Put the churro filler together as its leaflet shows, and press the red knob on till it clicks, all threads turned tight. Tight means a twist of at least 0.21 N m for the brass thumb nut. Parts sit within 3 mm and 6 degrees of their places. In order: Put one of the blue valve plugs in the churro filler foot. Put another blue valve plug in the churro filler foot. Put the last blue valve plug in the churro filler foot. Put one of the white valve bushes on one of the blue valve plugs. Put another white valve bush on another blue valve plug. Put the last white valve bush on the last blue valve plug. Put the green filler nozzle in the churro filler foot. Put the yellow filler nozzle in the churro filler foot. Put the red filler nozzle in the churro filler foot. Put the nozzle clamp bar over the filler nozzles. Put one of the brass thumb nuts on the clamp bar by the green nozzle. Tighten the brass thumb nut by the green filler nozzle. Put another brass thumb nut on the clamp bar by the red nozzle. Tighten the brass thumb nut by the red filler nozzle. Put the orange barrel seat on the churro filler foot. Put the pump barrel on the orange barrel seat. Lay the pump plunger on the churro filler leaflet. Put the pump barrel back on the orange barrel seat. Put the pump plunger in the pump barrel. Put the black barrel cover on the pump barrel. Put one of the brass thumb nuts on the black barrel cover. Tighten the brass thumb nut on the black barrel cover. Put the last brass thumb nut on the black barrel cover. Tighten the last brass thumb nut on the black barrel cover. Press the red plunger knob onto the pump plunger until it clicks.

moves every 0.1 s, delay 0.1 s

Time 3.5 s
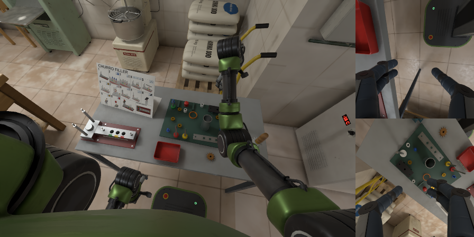C559 R562637384500600500421500438050t500466645i512533646m488533646e553628300 L454707273508596527473528408070t500544645i512457647m488457647e430627194 E512559

hold
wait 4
R501499498
L501500498
R501499497
R500499498
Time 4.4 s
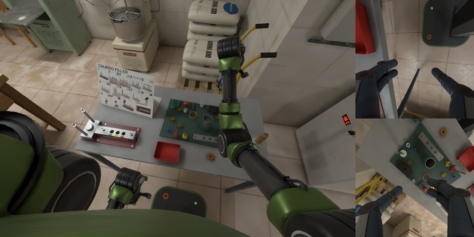C559 R562637384500600500421500438050t500466645i512533646m488533646e553628300 L453707272508596526472527408070t500544645i512457647m488457647e430627193 E512559

hold
L500499499
hold
hold
B501503504
B502511514
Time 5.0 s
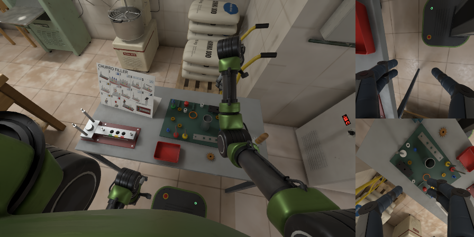C559 R562637383500600500421500438050t500466645i512533646m488533646e553628300 L453707272508596526472527408070t500544645i512457647m488457647e429627193 E512559

B504522529
B506533543
B507543555
B508550564
B508555571
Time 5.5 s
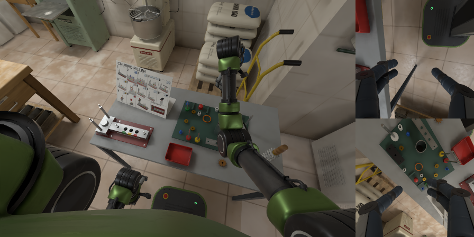C559 R561637384499600500421500438050t500466645i512533646m488533646e550627301 L452707272508596526472527408070t500544645i512457647m488457647e428627194 E512559

B508557574
R501498496 B508557574
B508555572
B507550566
B506544557
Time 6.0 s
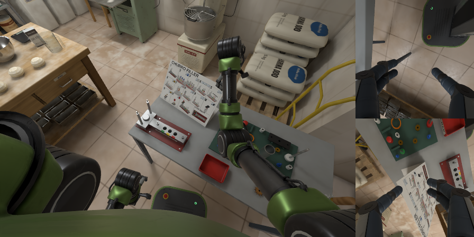C559 R562636383500600500421500438050t500466645i512533646m488533646e553628299 L453707271508596526472527408070t500544645i512457647m488457647e430627192 E512559

B506535546
B505525534
B503514519
hold
hold
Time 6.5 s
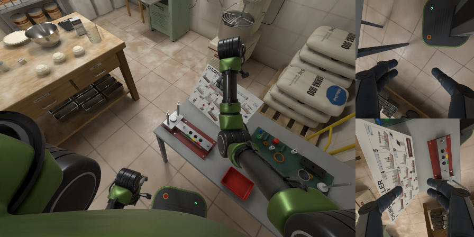C559 R563636383501600500421500438050t500466645i512533646m488533646e555628299 L455707271508596526472527408070t500544645i512457647m488457647e430627193 E512559

hold
hold
hold
hold
hold
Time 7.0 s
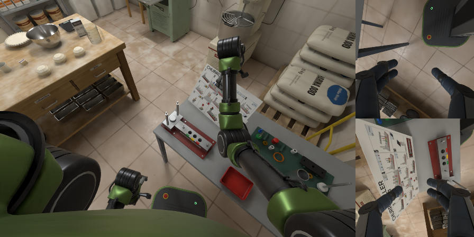C559 R562636383500600500421500438050t500466645i512533646m488533646e552628301 L453707272508596526472527408070t500544645i512457647m488457647e428627194 E512559

hold
hold
E499500
E484498
E455495
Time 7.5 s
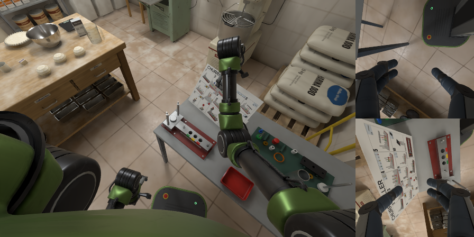C559 R562636383500600500421500438050t500466645i512533646m488533646e553628300 L453707272508596526472527408070t500544645i512457647m488457647e429627193 E512559

E421490
E394487
E382486
E390487
E415490
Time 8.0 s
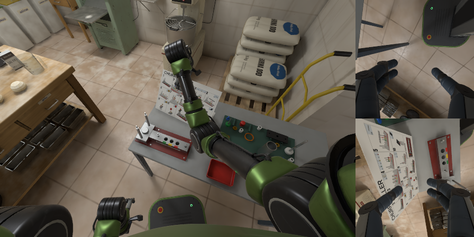C556 R500637395500600500451500413050t500466645i512533646m488533646e523628314 L443708250497596527510527404070t500544645i512457647m488457647e451628168 E489556

hold
hold
hold
hold
hold
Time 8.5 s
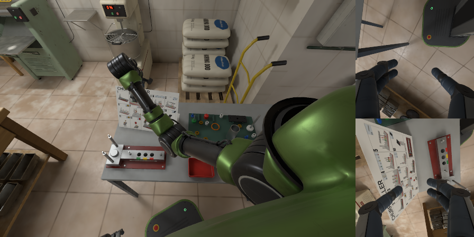C554 R453638387500600500478500402050t500466645i512533646m488533646e499629317 L440708232490596525537527411070t500544645i512457647m488457647e471628156 E472554

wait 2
R510507496499500500500
R520516493498500499500
R534528489497499499500t500506499i500495499m500495499
R544536486497499499500t500503500i500497500m500497500
R552542484496499499500t500504500i500495500m500495500
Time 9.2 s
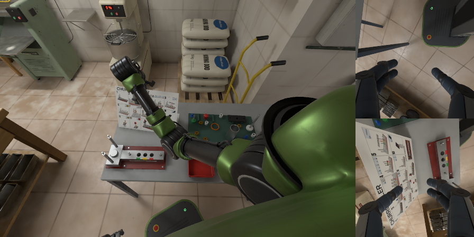C554 R457642385501600499479499402048t500467645i512532646m488532646e502632315 L440709232489596525538527411070t500544645i512457647m488457647e472628156 E472554

R555545483495499499500t500506500i500495500m500495500
R557547482495498500500t500519495i500485497m500485497
R557548481495498500500t500504500i500496500m500496500
R557548480495498500500t500501502i500497501m500497501
R557548480495499500500t500502500i500498500m500498500
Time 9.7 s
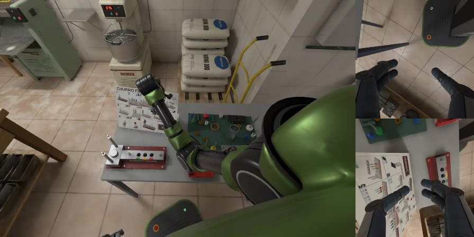C554 R477659379501600493481493402022t500481643i512520645m488520645e518645305 L440708232489596525538527411070t500544645i512457647m488457647e471628156 E472554

R557548479495499500500t500518494i500486496m500486496
R557548479496499501500t500501500i500499500m500499500
R557548479497499501500t500511496i500491497m500491497
R557548478498499502500t500492504i500504503m500504503
R556548478i500504502m500504502
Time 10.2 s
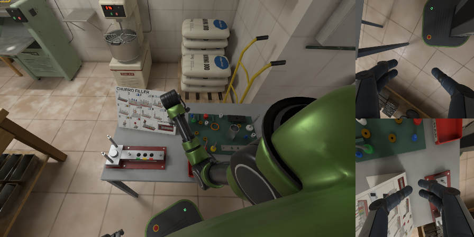C554 R499678371500599487483487402010t500487642i512515644m488515644e533653290 L440708232489596525538527411070t500544645i512457647m488457647e471628156 E472554

R555547478499499501500
R552545479499499501500
R548542480500499501500
R542536482
R535531485
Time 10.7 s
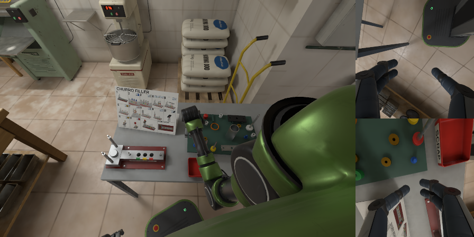C554 R520697363498599485484485402020t500481646i512518646m488518646e542656274 L440708232489596525538527411070t500544645i512457647m488457647e471628156 E472554

R525524489501500500500
R516519493501500500500
R509512496
hold
hold
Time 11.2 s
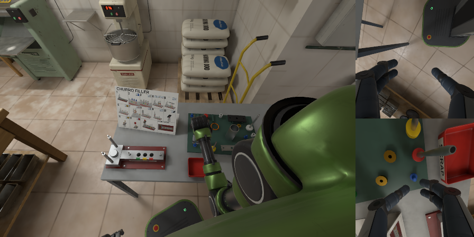C554 R530706359498599486484486402020t500481646i512518646m488518646e544656265 L440708232489596525538527411070t500544645i512457647m488457647e471628156 E472554

hold
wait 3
R499500500
R498500501
hold
hold
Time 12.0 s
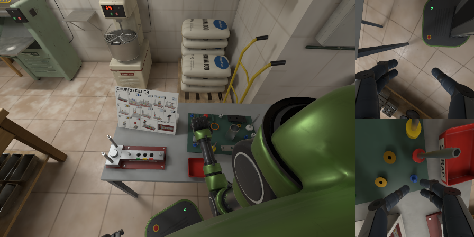C554 R530707359498599486484486402020t500481646i512518646m488518646e544656265 L440708232489596525538527411070t500544645i512457647m488457647e471628156 E472554

R500500500
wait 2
R498509498500496500500
R496519497500493500500
R496526497500492500500
R496527498501493500500
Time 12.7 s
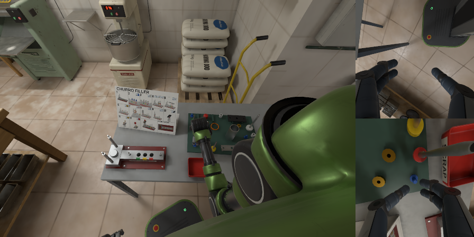C554 R529710359499599486489486402020t500481646i512518646m488518646e544656265 L440708232489596525538527411070t500544645i512457647m488457647e471628156 E472554

R498522499
R499516499
hold
R500504499
hold
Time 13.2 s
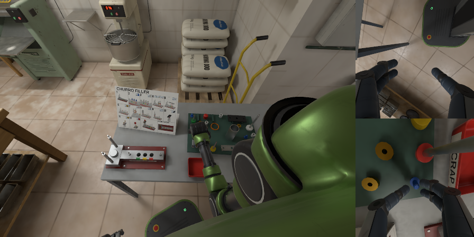C554 R529718358499599486493486401020t500481646i512518646m488518646e545656264 L440708232489596525538527411070t500544645i512457647m488457647e471628156 E472554

Rt500504500i500497500m500497500
R500500500t500505500i500496500m500496500
Rt500505500i500496500m500496500
R500500500t500505500i500496500m500496500
Rt500505500i500496500m500496500
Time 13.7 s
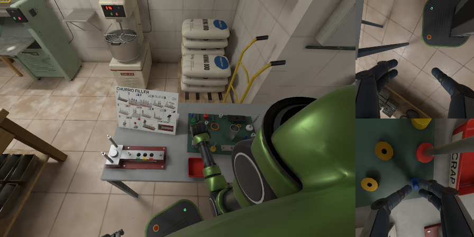C554 R529718358499599486493486401012t500486646i512515646m488515646e545656264 L440708232489596525538527411070t500544645i512457647m488457647e471628156 E472554

Rt500505500i500496500m500496500
Rt500503500i500498500m500496500
Rt500500499i500501500m500496500
Rm500495500
Rm500495500
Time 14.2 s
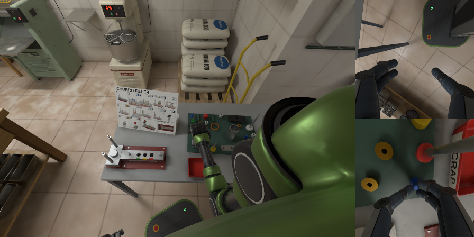C554 R529718358499599486493486401005t500489646i512514647m488509646e545656264 L440708232489596525538527411070t500544645i512457647m488457647e471628156 E472554

Rt500501500i500498499m500500499
Rt500505498i500495498m500499498
Rt500509497i500492498m500496498
Rt500510496i500491497m500494498
hold
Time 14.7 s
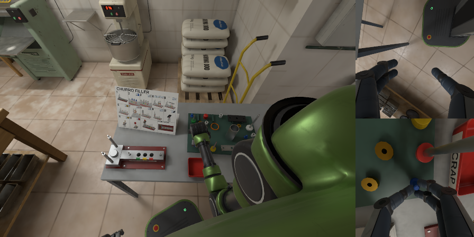C554 R529718358499599486493486401000t500492644i512514647m488504645e545656264 L440708232489596525538527411070t500544645i512457647m488457647e471628156 E472554

Ri500489496
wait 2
R500495500
R498490499
R488486498
R475485496499499500500
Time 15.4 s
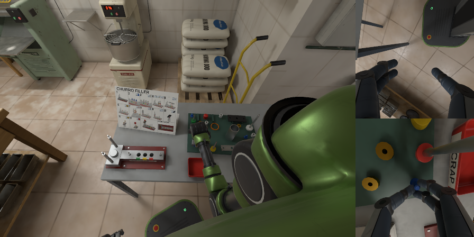C554 R529717358499599486493486401000t500493644i512514647m488502644e545656264 L440708232489596525538527411070t500544645i512457647m488457647e471628156 E472554

R456484494498498499500
R441482493497497499500
R428481491496497498500
R421480489496497498500
R417481487496497497500
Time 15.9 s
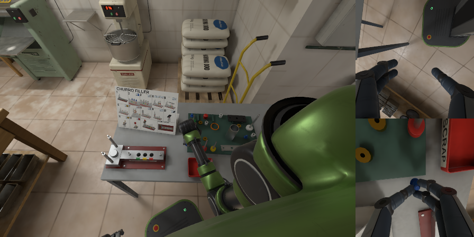C554 R512711356501599484496484401000t500493644i512514647m488502644e544656268 L440708232489596525538527411070t500544645i512457647m488457647e471628156 E472554

R415481485496498497500
R415483483
R415484481498499498500
R416486479499500499500
R419488478
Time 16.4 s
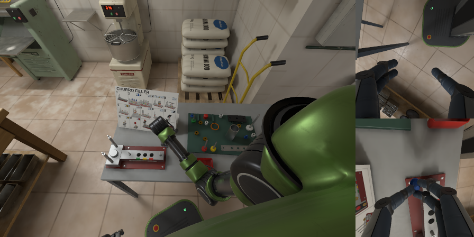C554 R480704351506598480498480402000t500493644i512514647m488502644e533655281 L440708232489596525538527411070t500544645i512457647m488457647e471628156 E472554

R425490478500502500500
R432492479501502501500
R442493481t500506497i500488495
R453495484501501502500
R467499489501501502500
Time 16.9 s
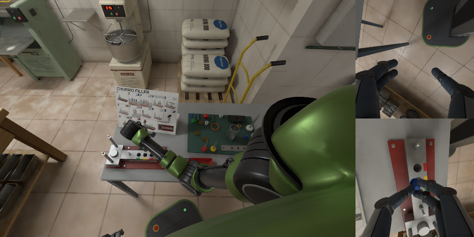C554 R451700343506598480496480402000t500493644i512513647m488502644e517650288 L440709232489596525538527411070t500544645i512457647m488457647e472628156 E472554

R479502493
R489503496501500502500
hold
R500501499
hold
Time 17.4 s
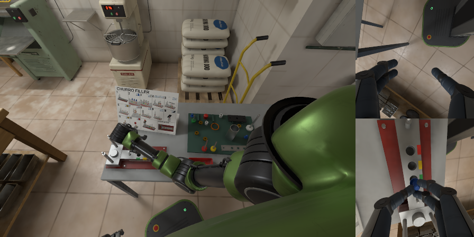C554 R441700340504598481496482402000t500492644i512513646m488502644e512648289 L440709232489596525538527411070t500544645i512457647m488457647e472628156 E472554

hold
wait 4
R502499499
hold
hold
hold
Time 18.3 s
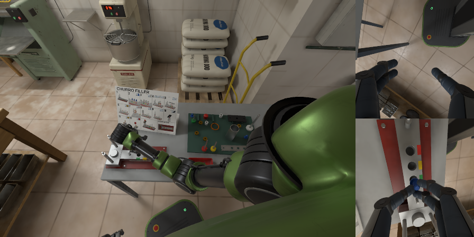C554 R441701340504598481496482402000t500492644i512513646m488502644e512649288 L440709232489596525538527411070t500544645i512457647m488457647e472628156 E472554

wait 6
R499508499
R498517499501500500500
R497523498
R497524498502500500500
R498520498
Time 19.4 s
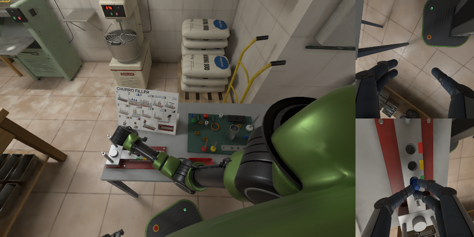C554 R441706340504598482496482402000t500492644i512513646m488502644e512649288 L440709232489596525538527411070t500544645i512457647m488457647e472628156 E472554

R500515498
R500510499
R501507499
hold
hold
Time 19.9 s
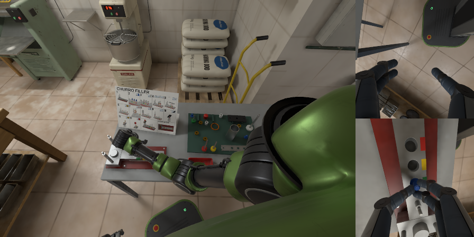C554 R440711340504599483496483401000t500492644i512513646m488502644e511649288 L440709232489596525538527411070t500544645i512457647m488457647e472628156 E472554

hold
R501501500
R501500500t500504499i500491497
R501499500t500501500i500497499m500499500
Rt500499500i500501500m500501500
Rt500498500i500502500m500502500
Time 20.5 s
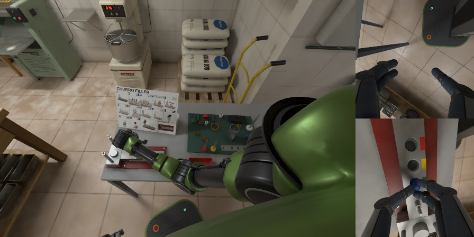C554 R440711340504599483496483401000t500492644i512514647m488502644e511649288 L440709232489596525538527411070t500544645i512457647m488457647e472628156 E472554

Rt500497500i500503500m500504500
Rt500496500i500504500m500505500
Rt500491501i500508500m500513502
Rt500491501i500505500m500513502
Ri500501500m500510502
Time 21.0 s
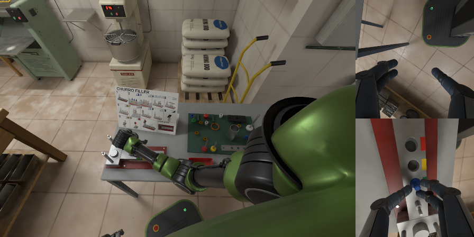C554 R440711340504599483496483401015t500484645i512520647m488512645e512649288 L440708232489596525538527411070t500544645i512457647m488457647e472628156 E472554

Rm500506501
Rt500498500
hold
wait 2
R501495500
R502489500
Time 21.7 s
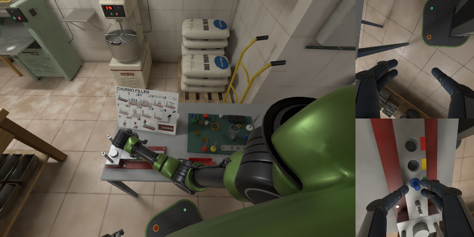C554 R440711340504599483496483401024t500479645i512520647m488520647e512649288 L440709232489596525538527411070t500544645i512457647m488457647e472628156 E472554

R505481501500501500500
R512475504500503500500
R527472512499507499500
R543471521499511499500
R558471528498516498500
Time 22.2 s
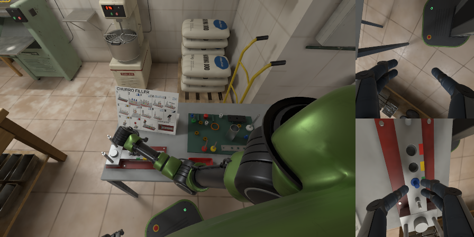C554 R443704341503599483494483402024t500479645i512520647m488520647e513649288 L440709232489596525538527411070t500544645i512457647m488457647e472628156 E472554

R567471532498519497500i500499500m500499500
R571472536497520497500t500501500m500499500
R572473539497521496500m500499500
R571476542497520497500m500501500
R569478545498519497500m500499500
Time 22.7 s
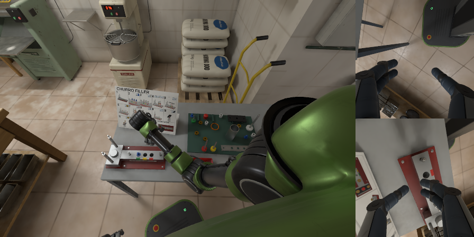C554 R467693353502598479470481407023t500480645i512519647m488519647e522651290 L440708232489596525538527411070t500544645i512457647m488457647e471628156 E472554

R568482549498517498500m500499500
R566485552499515499500m500499500
R564488556500513500500
R562491558501510501500m500501500
R558495562503507502500
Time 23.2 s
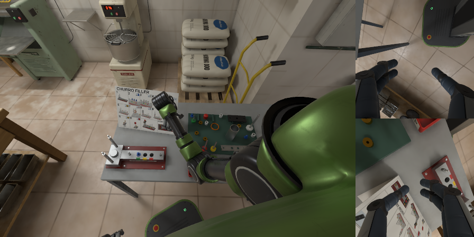C554 R493686372498597477449479417022t500480645i512519647m488518647e527650298 L440708232489596525538527411070t500544645i512457647m488457647e471628156 E472554

R556499564504504502500
R552502567504501502500
R549506568505499502500
R545514567506498502500
R541523563506498501500
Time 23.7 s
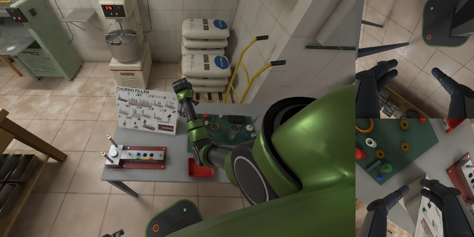C554 R515686398494598480445480419022t500480645i512519647m488519647e531644313 L440708232489596525538527411070t500544645i512457647m488457647e471628156 E472554

R534533553506498501500
R525541540505498501500
R516544526504498501500
R509542514504498500500
R503535506
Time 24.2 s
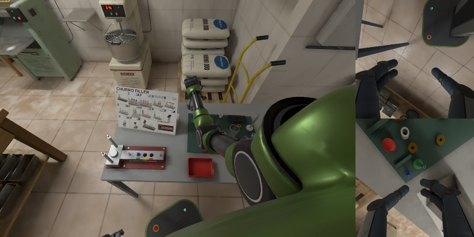C554 R528698418493599485447483417022t500480645i512519647m488519647e535637326 L440708231489596525538527411070t500544645i512457647m488457647e471628156 E472554

R501527501503499500500
R499516500
hold
hold
R500500499
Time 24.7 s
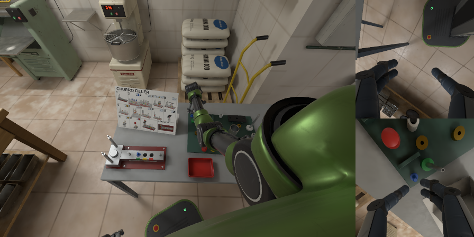C554 R529709420493599488448486415022t500480645i512519647m488519647e536635327 L440708232489596525538527411070t500544645i512457647m488457647e471628156 E472554

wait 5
R499498498
hold
hold
hold
hold
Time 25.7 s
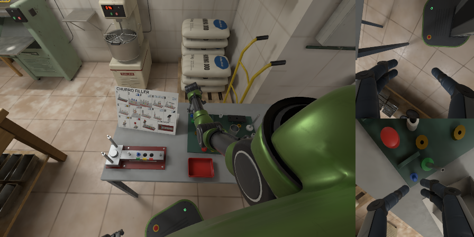C554 R529709420493599488448486415022t500480645i512519647m488519647e535636327 L440708232489596525538527411070t500544645i512457647m488457647e471628156 E472554

R500506498500507500500
R500513497500513500500
R499520497500515500500
R499522497500513500500
R500519498
R500514498500505500500
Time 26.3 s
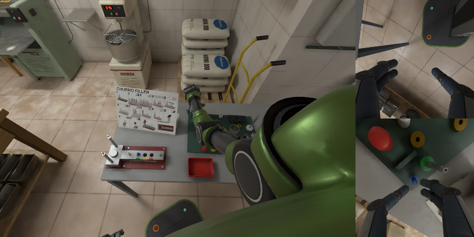C554 R528714419491599489438486423022t500480645i512519647m488519647e535634329 L440708232489596525538527411070t500544645i512457647m488457647e471628156 E472554

R500507499
hold
hold
Rt500504500i500496500m500496500
Ri500495500m500495500
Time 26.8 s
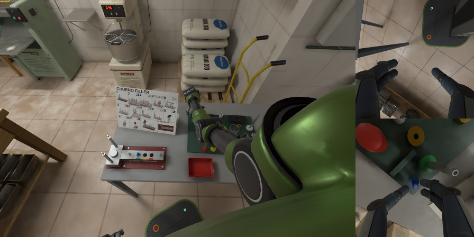C554 R528718419491599489434486426022t500480645i512519647m488519647e534632331 L440708232489596525538527411070t500544645i512457647m488457647e471628156 E472554

Rt500504500i500495500m500495500
Rt500504500i500495500m500495500
Rt500504500i500495500m500495500
Rt500504500i500495500m500495500
Rt500504500i500495500m500495500
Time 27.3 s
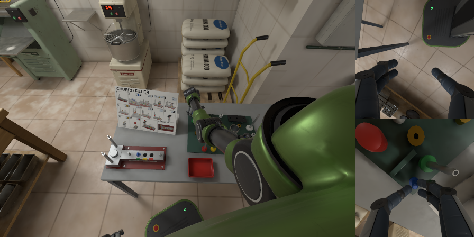C554 R528718419491599489434486426009t500486645i512512647m488512647e534632331 L440708232489596525538527411070t500544645i512457647m488457647e471628156 E472554

Rt500499500i500499500m500495500
Rt500499500m500495500
Rt500504498i500495498m500498499
Rt500509496i500492497m500496497
Rt500512495i500490496m500495496
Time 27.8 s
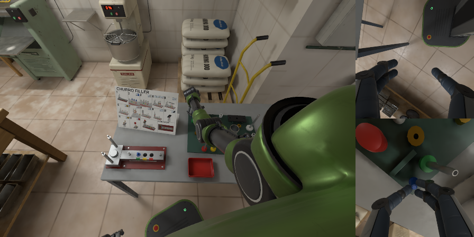C554 R528718419491599489434486426004t500487645i512511647m488506647e534632331 L440708232489596525538527411070t500544645i512457647m488457647e471628156 E472554

Rt500510496
Rt500508497i500489495m500498499
hold
Ri500488495
hold
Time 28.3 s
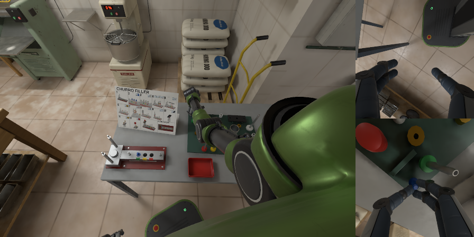C554 R528718419491599489434486426000t500491644i512511647m488502643e534632331 L440708232489596525538527411070t500544645i512457647m488457647e471628156 E472554

hold
R500494499
R500488499499500500500
R500477499494500499500
R500466499489502499500
R498451498487504498500
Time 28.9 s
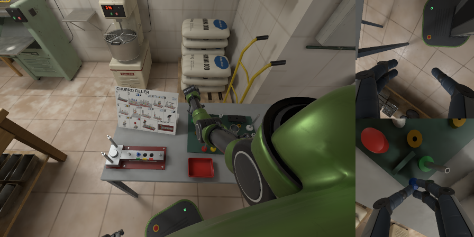C554 R528714419491599487434484426000t500491644i512511647m488502643e534633330 L440708232489596525538527411070t500544645i512457647m488457647e471628156 E472554

R496438495488506498500
R492428487491507498500
R487425478494507498500
R478437461497506498500
R469455447
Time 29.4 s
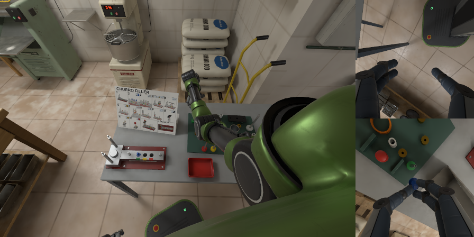C554 R526689415492596475428477434000t500491644i512511647m488502643e533630333 L440708231489596525538527411070t500544645i512457647m488457647e471628156 E472554

R461479435500500499500
R456498430501496500500t500506498i500487495
R453511429501492500500
R451517429502488501500
R449520432502483501500
